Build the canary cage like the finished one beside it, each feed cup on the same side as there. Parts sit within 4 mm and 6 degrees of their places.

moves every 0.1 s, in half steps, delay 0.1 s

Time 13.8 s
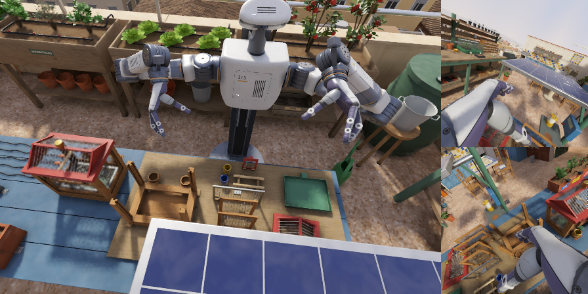C554 R468644381566564461430534437096t515488623i521606624m504606625r487607622l472604602e403652462 L576609349441549435433515573096t515512623i521394624m504394625r487393622l472396602e653640398

hold
R500498500 L500498500
R500490500e500490500 L500490500e500490500
R500478500e500478500 L500478500e500478500
R500466500e500466502 L500466500e500466500
R500458500e500460498 L500458500e500460500
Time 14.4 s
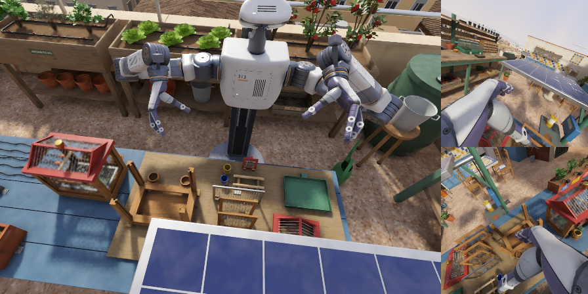C554 R468641381566564461430534437096t515488623i521606624m504606625r487607622l472604602e403649462 L576606348441549435433515573096t515512623i521394624m504394625r487393622l472396602e653636398

R500450500e502458492 L500450500e496454498
R500450500e500458492 L500452500e498454498
R500450500e500454494 L500448500e498450500
R500456500e500456500 L500456500e500456500
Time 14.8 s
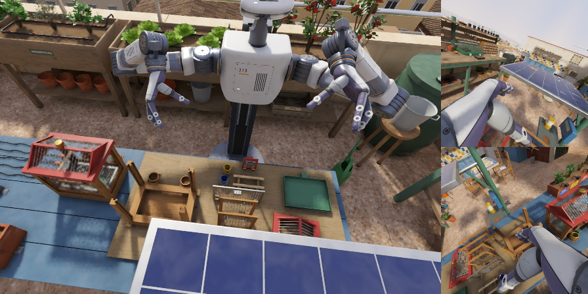C554 R468631381566564461430534437096t515488623i521606624m504606625r487607622l472604602e404640460 L576596348441549435433515573096t515512623i521394624m504394625r487393622l472396602e652626398

R500458500e500456502 L500456502e500458500
R500460500e500458502 L500460500e500460500
R500460500e500460500 L500462500e500460500
R500458500e500458500 L500460500e500458500
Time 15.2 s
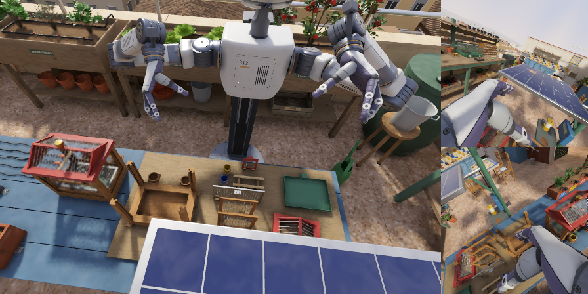C554 R468623381566564461430534437096t515488623i521606624m504606625r487607622l472604602e404631460 L576587349441549435433515573096t515512623i521394624m504394625r487393622l472396602e652618398

R500454500e500454500 L500454500e500454500
R500456500e500454502 L500456500e500456500
R500456500e500456500 L500456500e500456500
R500460500e500458502 L500458500e502458500
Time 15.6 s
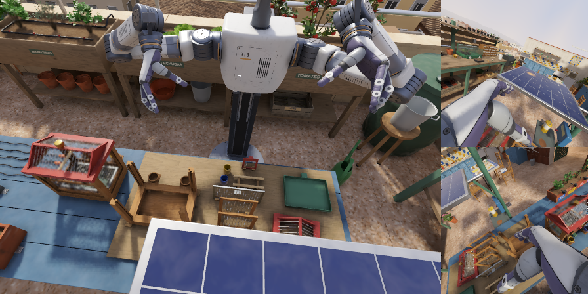C554 R468614381566564461430534437096t515488623i521606624m504606625r487607622l472604602e404622461 L576578349441549435433515573096t515512623i521394624m504394625r487393622l472396602e652609398

R500454500e500454500 L500454500e500452500
R500452500e500452500 L500452500e500452500
R500452500e500452502 L500454500e500452500
R500452500e500452500 L500452500e500452500
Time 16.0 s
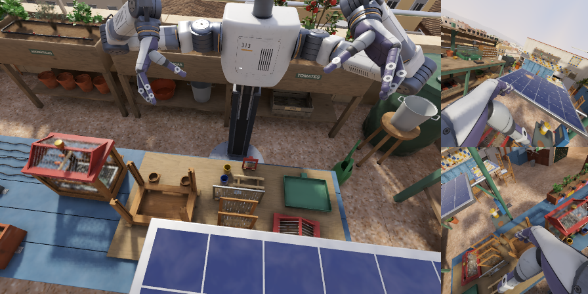C554 R468604381566564461430534437096t515488623i521606624m504606625r487607622l472604602e404613460 L576569349441549435433515573096t515512623i521394624m504394625r487393622l472396602e652599398

R500452500e500452500 L500452500e500452500
R500452500e500452500 L500452500e500452500
R500454500e500452504 L500454500e502454500
R500462500e498452510 L500460500e504456502
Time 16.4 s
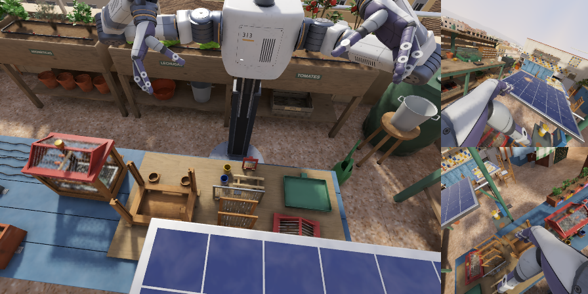C554 R468594381566564461430534437096t515488623i521606624m504606625r487607622l472604602e404603461 L576559349441549435433515573096t515512623i521394624m504394625r487393622l472396602e652590398

R500472500e498458512 L500470500e504466502
R500482500e500474508 L500482500e502478502
hold
hold
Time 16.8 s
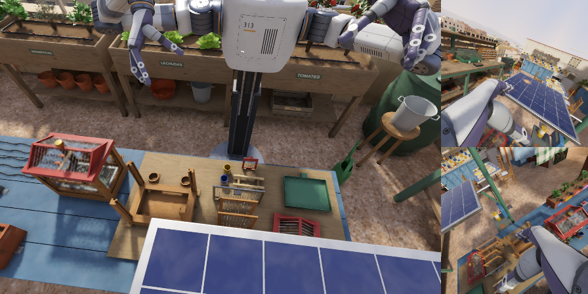C554 R468589381566564461430534437096t515488623i521606624m504606625r487607622l472604602e403597462 L576554349441549435433516573096t515512623i521394624m504394625r487393622l472396602e653585398

hold
R500498500
hold
hold
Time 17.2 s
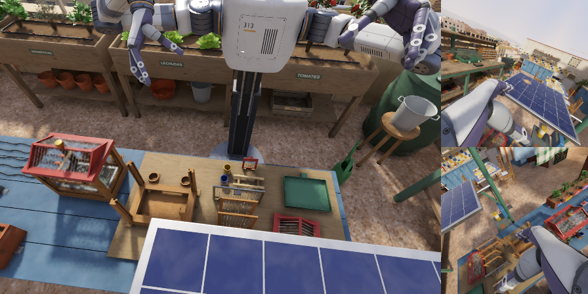C554 R468589381566564461430534437096t515488623i521606624m504606625r487607622l472604602e403597462 L576554348441549435433515573096t515512623i521394624m504394625r487393622l472396602e653585398

B500496499
B500484498
B500468495
B500454493
